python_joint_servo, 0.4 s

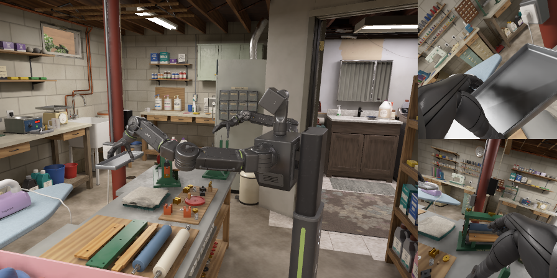R joints 138 82 -122 113 -69 44 -158, 502 -272 325, 13 52 -84, 95 18 26, 81, tips 13 -10 103, 18 89 104, 3 90 105, -11 90 102, -24 88 86. L joints 92 41 -64 55 59 -79 24, 688 388 287, 0 0 -100, -96 -27 0, 81, tips 13 13 101, 18 -96 100, 4 -95 103, -11 -95 99, -23 -88 85. Torso joints 678. Base. Camera -308 1347 667, 47 -86 -20, -87 -49 2
right.servo_j([2.403, 1.428, -2.126, 1.964, -1.199, 0.760, -2.753])
right.gripper.move(0.081)
right.move_thumb(0.013, -0.010, 0.103)
right.move_index(0.018, 0.089, 0.104)
right.move_middle(0.003, 0.090, 0.105)
right.move_ring(-0.011, 0.090, 0.102)
right.move_little(-0.024, 0.088, 0.086)
left.servo_j([1.605, 0.724, -1.113, 0.953, 1.029, -1.386, 0.421])
left.gripper.move(0.081)
left.move_thumb(0.013, 0.013, 0.101)
left.move_index(0.018, -0.096, 0.100)
left.move_middle(0.004, -0.095, 0.103)
left.move_ring(-0.011, -0.095, 0.099)
left.move_little(-0.023, -0.088, 0.085)
torso.move(0.678)
base.move(0.000, 0.000, 0.000)

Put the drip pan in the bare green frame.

right.servo_j([2.403, 1.429, -2.126, 1.964, -1.198, 0.760, -2.755])
left.servo_j([1.606, 0.724, -1.113, 0.955, 1.028, -1.388, 0.422])
left.move_thumb(0.012, 0.000, 0.104)
left.move_index(0.018, -0.088, 0.103)
left.move_middle(0.003, -0.088, 0.104)
left.move_ring(-0.011, -0.089, 0.101)
left.move_little(-0.023, -0.089, 0.086)
base.move(0.009, -0.121, 0.003)
